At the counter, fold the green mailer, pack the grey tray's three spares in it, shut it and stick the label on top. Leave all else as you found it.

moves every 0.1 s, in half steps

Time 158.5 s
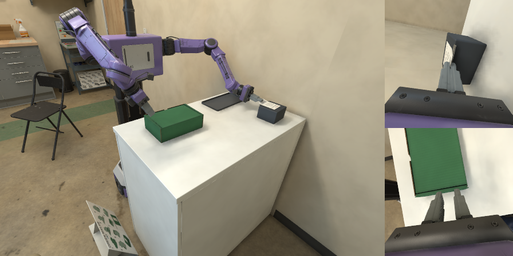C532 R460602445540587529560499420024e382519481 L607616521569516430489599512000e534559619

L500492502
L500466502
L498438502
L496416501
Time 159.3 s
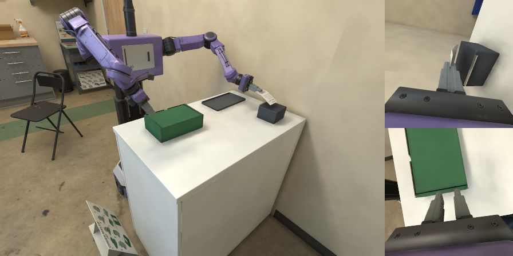C532 R460602445539587529560499420024e382519481 L600599518568522430485598516000e532548625

L348472449527504519500
L338478450529504521500
L337482452527504521500e458394437
L336484450527504521500e449398430
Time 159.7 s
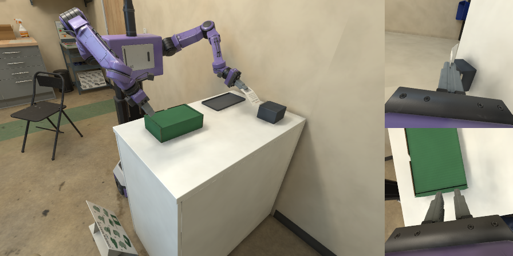C532 R460602445540587529560499420024e382519481 L575595509562539432474592530000e528531618

L338488450524504517500
L336490448520504516500
L336494448513504510500
L334500448
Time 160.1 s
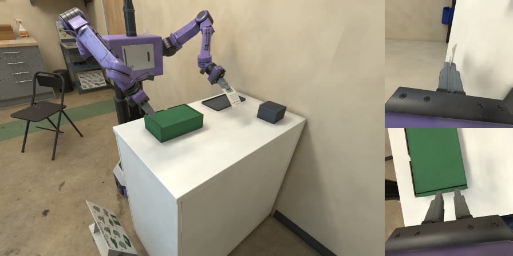C532 R460602445539587529560499420024e382519481 L548593500557552436467585540000e519518605

L336508450500504500500
L338514450494504497500
L338516448489504493500
L338516448487504494500
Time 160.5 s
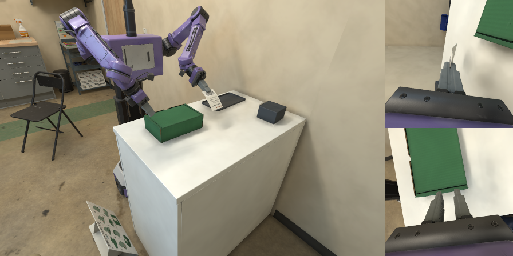C532 R460602445539587529560499420024e382519481 L522594491556551435469586540000e511514589

L338516448487506492500
L338516448485506492500
L338518448485506492500
L336518448485504492500
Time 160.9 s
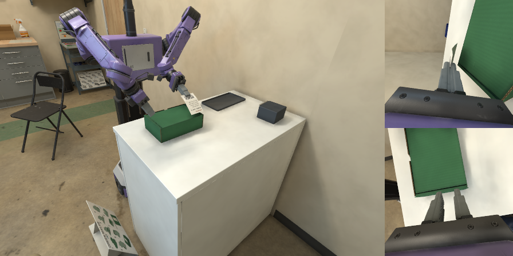C532 R460602444539587529560499420024e382519481 L499597483557543430473590534000e497515571

L364514459487504494500
L412510475
hold
hold
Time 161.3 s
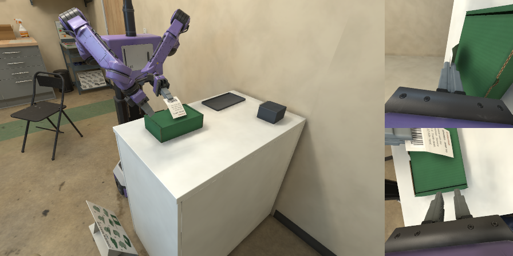C532 R459602444540587529560499420024e382519481 L478599475557537427477593529000e485518560

hold
hold
hold
hold
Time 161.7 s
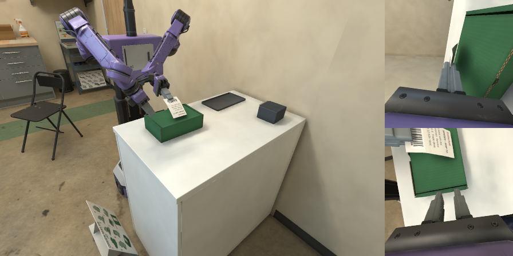C532 R460602445539587529560499420024e382519481 L478599476557537426477593529000e485518560

R500500500500500500526 L498514502498500496500
L499530504496500497500
L497544506496500497500
R504502503 L495548507
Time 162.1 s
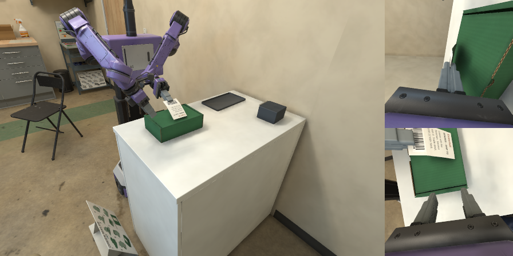C532 R460602445539587529560499420050e382520481 L478603476557535426479594527000e483520558

R534512526 L493548509
R567522554 L491546511e493532477
R596532577 L494546513e507538479
R606536585 L496546513e516544480
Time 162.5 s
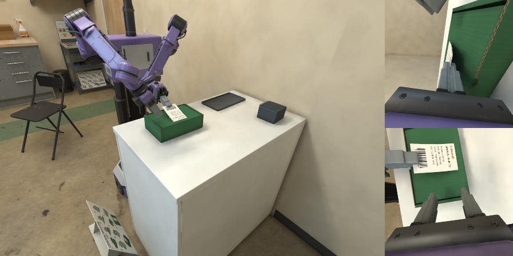C532 R468605451539587529560499420050e387520483 L476610477558534426479594527000e482525554

R601542580 L497534508e514536484
R587546570500502498500
R558550545
R529552525
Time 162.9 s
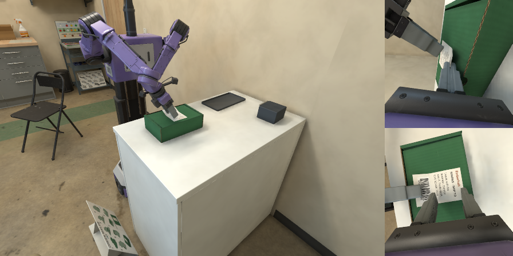C532 R483612463540587529560499420050e398523486 L476615478558534426479594527000e484529552

R509538507
hold
R498518500500500502500
hold
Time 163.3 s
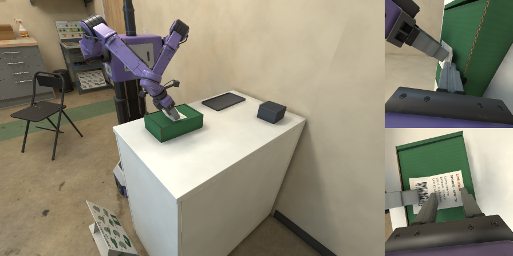C532 R484615464541587528560498420050e399524485 L476615478558534426479594527000e484530552

hold
L496498502498500500512
L493496507
R500516500 L479502529
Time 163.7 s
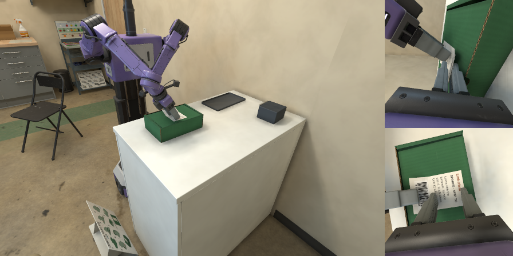C532 R484615464541587527560497420050e399524486 L476614478558533426479594526010e484529552

L470498548e495488507
L488484562509502511500e536472532
R500514500 L522464566517500522500e589456567
R500504500 L564446560524500533500
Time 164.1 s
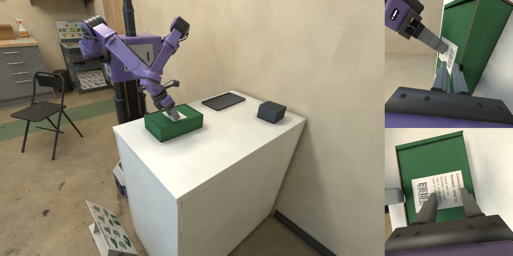C532 R484615464541587528560497420050e399525486 L474612487556538426476593529012e488526556

R498494502 L592438557527502539500
R488490518 L611442548524504543500
R476492531 L625450545518506544500
R476504531 L631460544512508545500
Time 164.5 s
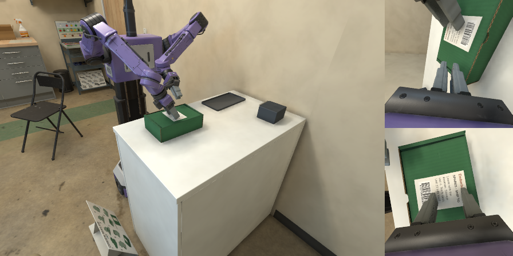C532 R483614466540587528560499420050e398522487 L490603496544559432456580541012e513521583

R482520520 L635466543508508545500
R493522507 L638472539506508544500
L633474534503506542500
R500504500 L597482520502504530500
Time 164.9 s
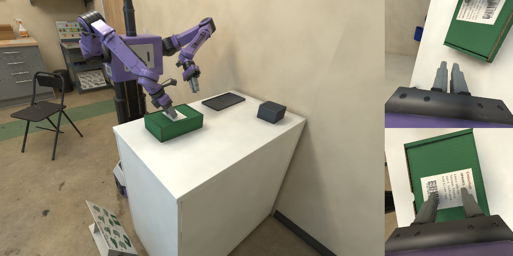C532 R480615469541587528560498420051e397521487 L512597504525570433440565546012e527529613

R496492502 L554490509
R486490518
R475490529
R475504529
